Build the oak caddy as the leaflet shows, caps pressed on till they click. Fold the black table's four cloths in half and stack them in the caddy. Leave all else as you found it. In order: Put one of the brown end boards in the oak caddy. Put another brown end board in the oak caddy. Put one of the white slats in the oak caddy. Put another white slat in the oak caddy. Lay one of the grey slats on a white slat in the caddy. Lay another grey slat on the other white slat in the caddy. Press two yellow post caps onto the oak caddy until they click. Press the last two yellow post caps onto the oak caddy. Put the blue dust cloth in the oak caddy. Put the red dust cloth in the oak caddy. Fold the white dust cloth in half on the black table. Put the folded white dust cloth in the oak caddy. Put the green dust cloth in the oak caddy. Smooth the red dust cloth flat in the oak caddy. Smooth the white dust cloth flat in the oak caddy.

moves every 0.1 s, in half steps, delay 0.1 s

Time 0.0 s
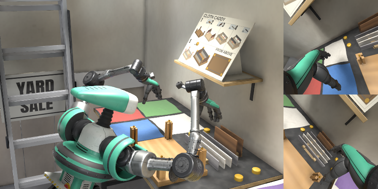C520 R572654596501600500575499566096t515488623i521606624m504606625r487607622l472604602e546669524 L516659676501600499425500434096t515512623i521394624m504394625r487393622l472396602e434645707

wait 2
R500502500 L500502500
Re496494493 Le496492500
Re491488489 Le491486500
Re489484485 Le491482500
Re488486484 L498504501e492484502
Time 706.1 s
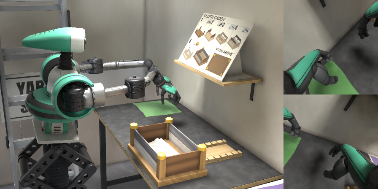C520 R542677716499599513600500508057t515511624i524583625m506583625r490540566l479539560e494625624 L538677757501599488400500491058t515490624i524417626m506417625r490460566l478461559e431633748

B519503529
B525505539
L505506504500502500500 B528506545
B530506548
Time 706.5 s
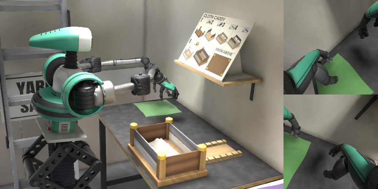C520 R541677734498599513598500518057t515511624i524583625m506583625r490540566l479539560e501625636 L533677774502599488402500482058t515490624i524417626m506417625r490460566l478461559e428633755

B529505547
B526505542
B521504534
B514503523
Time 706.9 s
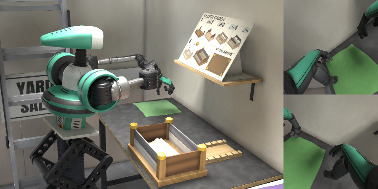C520 R536677759496599512595500531057t515511624i524583625m506583625r490540566l479539560e510625657 L523678798504599489405500469058t515490624i524417626m506417625r490460566l478461559e421633765

B507501511
hold
L497494495
hold
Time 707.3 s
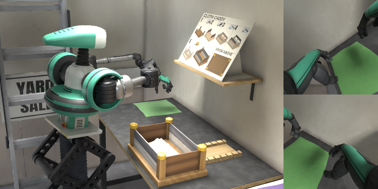C520 R535677765496599512594500534057t515511624i524583625m506583625r490540566l479539560e512625664 L520678804504599489406500466058t515490624i524417626m506417625r490460566l478461559e419633768

hold
hold
R501508502 L501508502
R500514500 L502514499
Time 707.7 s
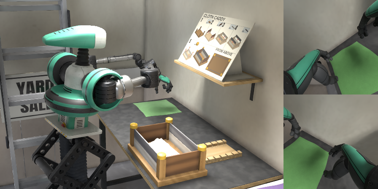C520 R535677765496599512594500534057t515511624i524583625m506583625r490540566l479539560e512625664 L520678803504599489406500466058t515490624i524417626m506417625r490460566l478461559e418633768

R498526501 L502524499
R501536502 L503534501
R502546503e493530504 L504542503
R502548503499500498500e490538506 L504546503
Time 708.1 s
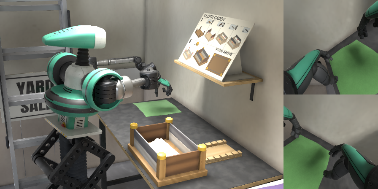C520 R535683765496599512594500534057t515511624i524583625m506583625r490540566l479539560e511628665 L521683803504599489406500466058t515490624i524417626m506417625r490460566l478461559e419636767

R499550503 L503546501
R499548503 L501546502501498497500
R499548503 L504546503
R502548503502498499500 L504548503
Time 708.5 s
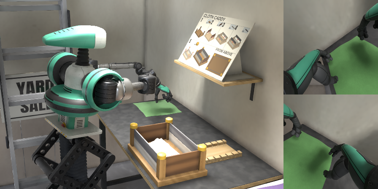C520 R535695766496599511594500534057t515511624i524583625m506583625r490540566l479539560e508635666 L522694804505599489406501466058t515490624i524417626m506417625r490460566l478461559e421640766

R502548503 L504546503
R501548502 L504544503
R499540503499500498500 L503540501
R499534503 L501532502
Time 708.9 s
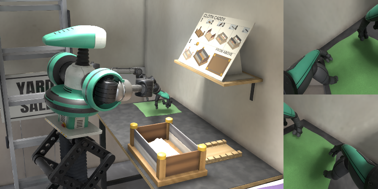C520 R535706767496599512594500535057t515511624i524583625m506583625r490540566l479539560e505640668 L523705805505599489406501466058t515490624i524417626m506417625r490460566l478461559e424644763

R501522502 L501522502
R500514500 L501514502
R500506500
hold
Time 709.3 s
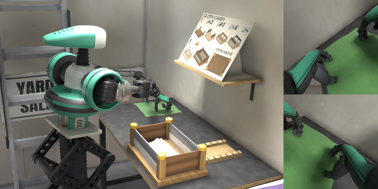C520 R535710767497599511594499535057t515511624i524583625m506583625r490540566l479539560e501643670 L523709805505599489406501465058t515490624i524417626m506417625r490460566l478461559e427647761

hold
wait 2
R500500500 L499500498
R500502500 L499504498
R500504500 L499508498
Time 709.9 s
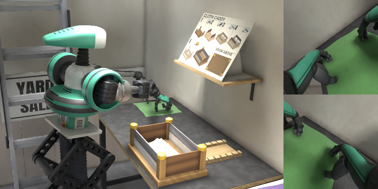C520 R535710767497599511594499535057t515511624i524583625m506583625r490540566l479539560e501643670 L523709805505599489406501465058t515490624i524417626m506417625r490460566l478461559e426647761

R500506500 L501508497
R500506500 L502506499
R500506500 L499508498
R500506500 L499508498
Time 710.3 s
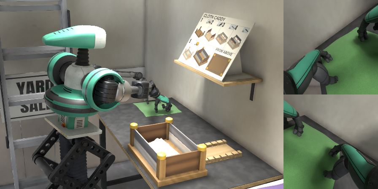C520 R535712767497599511594499535057t515511624i524583625m506583625r490540566l479539560e500643671 L523710805506599489406502465058t515490624i524417626m506418625r490460566l478461559e427647761

Lm501499501
R501508502 L499510498
hold
Rm500501501
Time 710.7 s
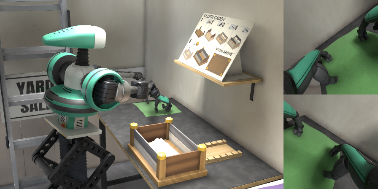C520 R535712767497599511594499534057t515510624i524583625m506583625r490540566l479539560e499644671 L523710805506599489406502465058t515490624i524417626m506417625r490460566l478461559e427648761

L501510497m500499501
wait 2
Rt500506500i500495500m500495500 Lt500495500i500505500m500504501
L499510498498500501500
R498506501i500495500 Li500505500m500505500
Rt500501500i500495500m501500500 L499510498t500495500i500505500m500505500
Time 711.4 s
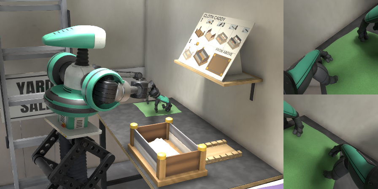C520 R535712767497599511594499534055t515510624i524579625m506582625r490540566l479539560e499644671 L523710805506599490406502465054t515488624i524420626m506418625r490460566l478461559e427648761

R500508500i500495500 Li500505500
Ri500495500m500501500 Li500505500m500505500
Ri500496500 Lt500495500i500506500
Ri500496500 Li500506500
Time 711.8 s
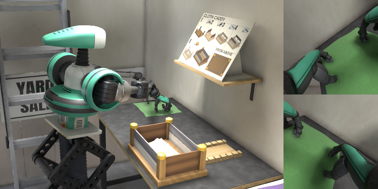C520 R535712767497599511594499534051t515511624i524573625m507582625r490540566l479539560e499644671 L523710805506599489406502465049t515487624i524426626m506419625r490460566l478461559e427648761

R501506502i500496500 Lt500495500i500506500
Ri500496500 Li500506500m501500500
Ri500496500 Lt501494500i500506500
R500508500i500496500 Li500506500
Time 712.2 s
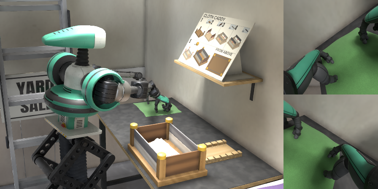C520 R535712767497599511594499534049t515511624i524568625m506581625r490540566l479539560e499644671 L523710805506599489406502465045t515487625i524434626m506419625r490460566l478461559e427648761

Ri500496500 Lt500494500i500506500
Ri500496500 Lt500494500i500506500
Ri500496500 Lt500493500i500506500
Ri500496500 Lt500498499i500506499m499500500
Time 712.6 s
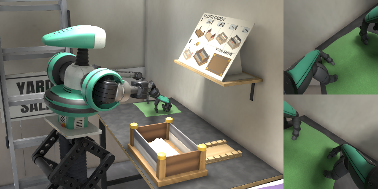C520 R535712767497599511594499535046t515511624i524563625m506582625r490540566l479539560e499644671 L523710805506599489406502465041t515485625i524441626m507418625r490460566l478461559e427648761

Ri500495500 Li500506499
Ri500495500 Li500506499
Ri500495500 Li500504500
Ri500495500 L500508500500500500500i500504500
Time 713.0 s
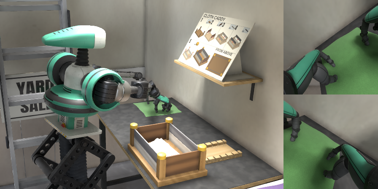C520 R535712767497599511594499535043t515511624i524558625m506582625r490540566l479539560e499644671 L523710805506599489406502465038t514486624i524448625m506418625r490460566l478461559e427648761

Ri500495500 Li500504499
Ri499495500 L500510500t501483498i498505497m500507499r500500499l501500499
Ri499495499 Lt503468493i496511494m500514497r500500497l501500498
Ri500495499 Lt504456486i495514492m500521495l501500497
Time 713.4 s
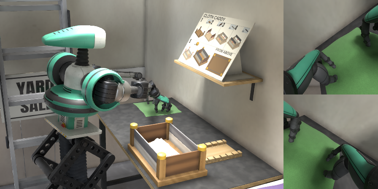C520 R535712767497599511594499535041t515511624i524552626m506582625r490540566l479539560e499644671 L523710805506599490406502465034t515485624i523454624m506419625r490460566l479461559e426648761

Rt500511500i499497499m500496500r500500499l500500499 Lt504463486i495513494m500517496r500500497
Rt501527496i497491496m500489498r500500497l500500498 L503506501t504474489i495513494m500513497r500500497l500500498
R500506500t503542489i495485492m499482496l501500497 L500506500t506478490m500508498r500500497l500500498
Rt504543485i495483491m499480494r500500497 L500506500t506482492m500508498r500500497l500500498
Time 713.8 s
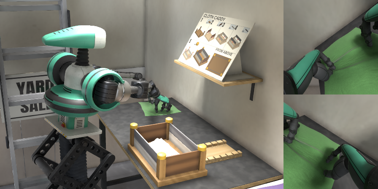C520 R535712767497599511594499535032t515515624i522546624m506578625r490540565l479539559e499644671 L523711805506599489406502465000t512454617i522459622m506439620r490460562l479460556e427648761

Rt503529488m499485496r500500497l501501497 L500506500t507481491i495512493m500509498r500500497l500499498
R498502501i495486492m500490498r500500497 L500508500l500499498
R499504503t506522490i495485492m500494500r500500497l500500498 Lt507480490m499510497r500499498l500499498
R501504502i495488493m500495499r500500497l500500498 L499508498l500499498
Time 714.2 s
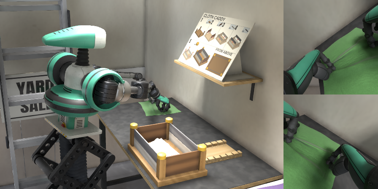C520 R535712767497599511594499535000t512546617i521541622m505557619r490540561l479540555e499644671 L523711805506599490406502465000t512454618i522460622m506440621r491460559l479460553e427648761

R500500500t503488507i503507503m501505505r500500505l500499505 L501502502500500500500t507479489r499499499
Rt503491507m501504505 Lm500510496r499499499l500499499
Rm501503504 Lm500511496
Rt503498503i501503501m500501503 Lr500499499
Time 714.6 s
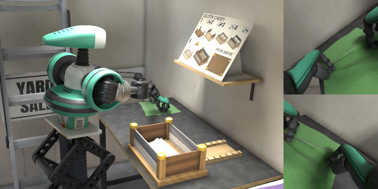C520 R535712767497599511594499535000t512544620i522542623m506557622r491539563l479539557e499644671 L523711805507599490406503465000t512453619i521460622m505440622r490459557l478459552e427648761

Rt503499502m500499502 Lr500498499
Rm500499502 Lt507478488
R500502500t503501501m500498501
R500498500t503502501m500497501
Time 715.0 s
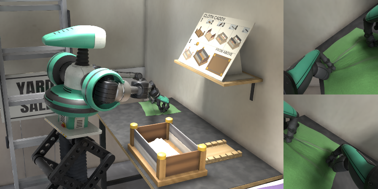C520 R535712767497599511594499535000t512543623i524547624m506555624r490540566l479539560e499644671 L523711805507599490406503465000t512453619i521460622m506440622r490457556l478458551e427648761

R500496500t502503501m500496501
R500494500m500495500
Rt502503500i499502501m500494499
Rm500493499
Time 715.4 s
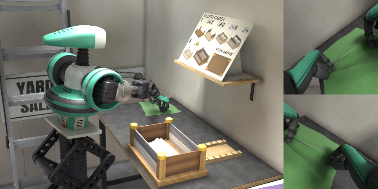C520 R535711767497599511594499535000t513544625i524548625m506554627r490540566l479539560e500643670 L523711805507599490406503465000t512453619i521460622m506440622r490457556l478458551e427648761

Rt503515495i498496498m499493496l500500499
Rt505530487i496487494m498486491r500500498l500500498
Rt502499499i500501500m500498498r500500497
Rm499498499r500501499l500501499
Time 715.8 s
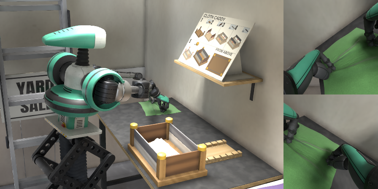C520 R535711767497599511594499535000t514546625i524548625m507553626r490540565l479539559e500643670 L523711805507599490406503465000t512453619i521460622m506440622r490457556l478458551e427648761

Rt501497499l500501500
R502502499t502502499i500499500m498497499
Rt502504498i500498499m499497498
Rt502505498r499500498l500500498
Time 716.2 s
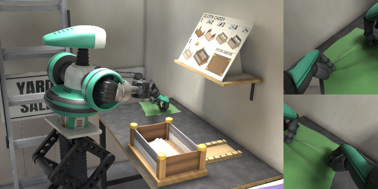C520 R535711767497599511594499535000t514542624i524551626m506552626r491541564l479540558e501643670 L523711805507599490406503465000t512453619i521460622m506440622r490457556l478458551e427648761

Rm500497499
hold
Rt501500500i500502501m501502500r500500499
Rt501484502i501516502m501516501r500500501l501500501
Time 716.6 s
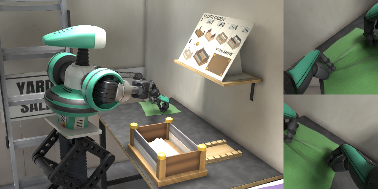C520 R535711767497599511594499535000t515543624i524550625m506551626r490541562l478540556e501643670 L523711805507599490406503465000t512453619i521460622m506440622r490457556l478458551e427648761

Rt501469501i501529501m501531501r500500502l500500502
Rt500467500i500530500m500525500
Ri499519498m499520498r500500502l500500502
Ri498511498r500500502
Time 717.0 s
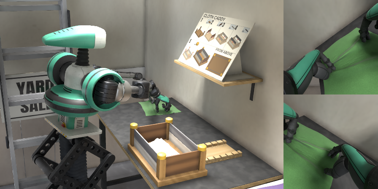C520 R535711767497599511594499535051t516513625i525579627m507579626r490540564l478540558e501643670 L523711805507599490406503465000t512453619i521460622m506440622r490457556l478458551e427648761

Ri499505499
hold
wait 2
R501498502
hold
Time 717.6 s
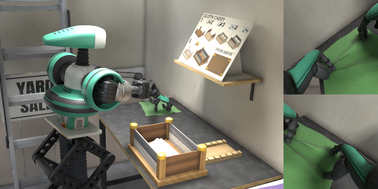C520 R535711767497599511594499535064t515507624i524586625m506587625r490540566l478540559e501643670 L523711805507599490406503465000t512453619i521460622m506440622r490457556l478458551e427648761

hold
R500498500
R500496500
hold
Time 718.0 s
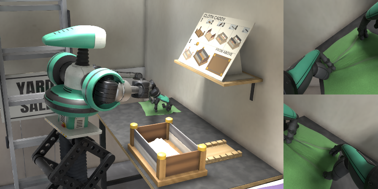C520 R535710767497599511594499535064t515507624i524586625m506587625r490540566l478540559e500643670 L523711805507599490406503465000t512453619i521460622m506440622r490457556l478458551e427648761

R501498502
R501498502
hold
R502498499
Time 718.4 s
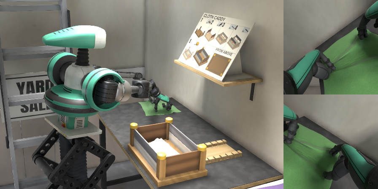C520 R535710767497599511594499535064t515507624i524586625m506587625r490540566l478540559e500643670 L523711805507599490406503465000t512453619i521460622m506440622r490457556l478458551e427648761

R502500499
R503502501
R501504502
hold
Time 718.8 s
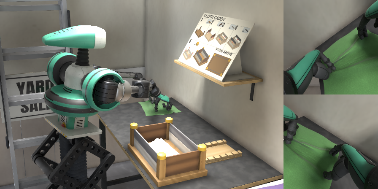C520 R536710767497599511594499534064t515507624i524586625m506587625r490540566l478540559e500643670 L523711805507599490406503465000t512453619i521460622m506440622r490457556l478458551e427648761

R500502500
R500502500
R500502500
R500502500
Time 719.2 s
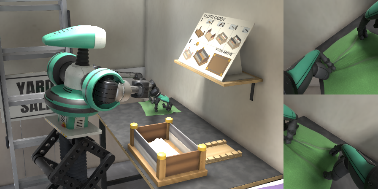C520 R536710767497599511594499535064t515507624i524586625m506587625r490540566l478540559e500643671 L523711805507599490406503465000t512453619i521460622m506440622r490457556l478458551e427648761

hold
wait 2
R501502502
R501504502
R498506501
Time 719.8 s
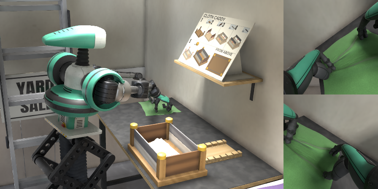C520 R536711767497599511594499534064t515507624i524586625m506587625r490540566l478540559e500643671 L523711805507599490406503465000t512453619i521460622m506440622r490457556l478458551e427648761

R498506501
R500506500
R500506500
hold
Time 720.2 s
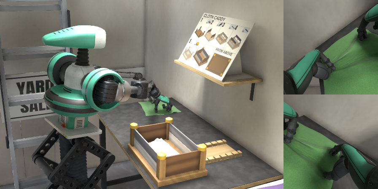C520 R536712767497599511594499535065t515507624i524586625m506587625r490540566l478540559e499644671 L523711805507599490406503465000t512453619i521460622m506440622r490457556l478458551e427648761

R501508502m501500501
hold
R498506501t500502500
hold
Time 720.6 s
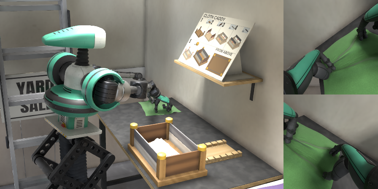C520 R536712768497599511594499534065t515506624i524586625m506586625r490540566l478540559e498644672 L523711805507599490406503465000t512453619i521460622m506440622r490457556l478458551e427648760

Rt500502501
hold
Rm501501501
Rt500501500i500499500m501500501
Rt500503500i500495500m500495500
hold
R498508501501500502500i500495500m500495500
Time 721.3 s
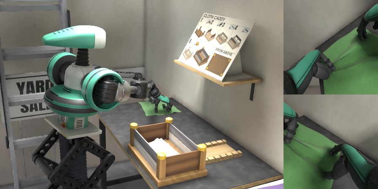C520 R536712768497599511594499534064t515507625i524585625m506586625r490540566l478540559e498644672 L523711805507599490406503465000t512453619i521460622m506440622r490457556l478458551e427648761

Ri500495500m500495500
Rt500504500i500495500m500499500
Ri500495500
R500506500i500495500
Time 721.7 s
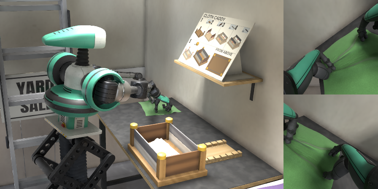C520 R536712768497599512594499534060t514507625i524578625m506585625r490540566l478540559e498644671 L523711805507599490406503465000t512453619i521460622m506440622r490457556l478458551e427648761

Rt501504500i500495500m501500500
R500508500t501504500i500495500
Ri500495500
Rt501505500i500495500
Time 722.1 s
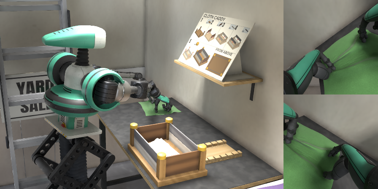C520 R536712768497599512594499534056t514507625i524572625m506586625r490540566l478540559e499644671 L523711805507599490406503465000t512453619i521460622m506440622r490457556l478458551e427648761

Ri500495500
Rt500505500i500495500
Ri500495500
Ri500495500
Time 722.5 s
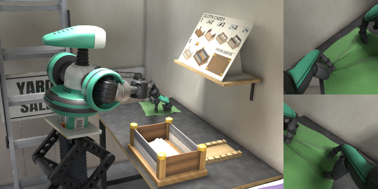C520 R536712768497599512594499534053t515508624i524566625m506586625r490540566l478540559e499644671 L523711805507599490406503465000t512453619i521460622m506440622r490457556l478458551e427648761

Rt500506500i500495500
Rt500501500i500495500
Ri500495500
Ri500495500
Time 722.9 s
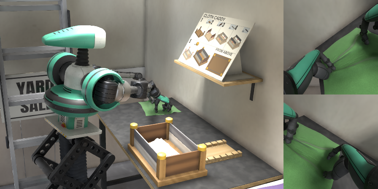C520 R536712768497599512594499534050t515508624i524560625m506586625r490540566l478540559e499644671 L523711805507599490406503465000t512453619i521460622m506440622r490457556l478458551e427648761

R500506500i500495500m500500501
Ri500494500
Ri500494500
R500508500i500494499
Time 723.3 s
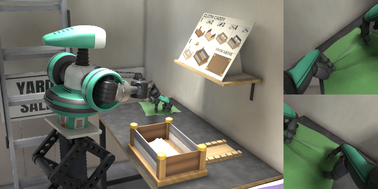C520 R536712768497599512594499534047t515508624i524554626m506586625r490540566l478540559e499644671 L523711805507599490406503465000t512453619i521460622m506440622r490457556l478458551e427648761

Rt500504500i499498499m500499500
Rt501521498i497492497m500491499r500500499l501500499
Rt503536493i496487494m500483497r500500497l501500497
Rt504545488i495483491m499478495
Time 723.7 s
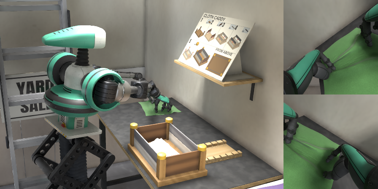C520 R536712768497599512594499534042t515509624i523548625m506585625r490540566l478540559e499644671 L523711805507599490406503465000t512453619i521460622m506440622r490457556l478458551e427648761

R503506501t504536487i495485492m499480495r500500497
Rt503530488m499486497r500500497l501500498
R502506499t504529488m500491499l501500498
Rt504529487i494485492m500494499r500500497l500500498
